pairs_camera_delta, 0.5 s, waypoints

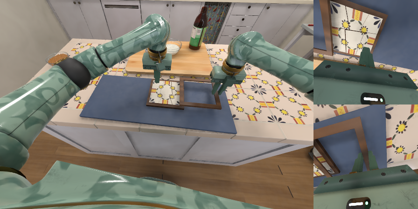R 275 -59 536, 1 58 81, 99 10 -8, 17. L 2 -115 545, 0 58 82, -100 -7 5, 0. Base. Head 11 54. Camera 1367, 0 -58 -81

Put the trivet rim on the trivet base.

R: position x=-127 y=-14 z=+9 rotation rx=+0.2 ry=-0.2 rz=+0.0 grip=-10 | L: position x=-34 y=+9 z=-6 rotation rx=-0.3 ry=-1.2 rz=-1.5 grip=+1 | base forward=+0 left=+0 turn_left=+0.0 | head pan=-0.1 tilt=-0.1
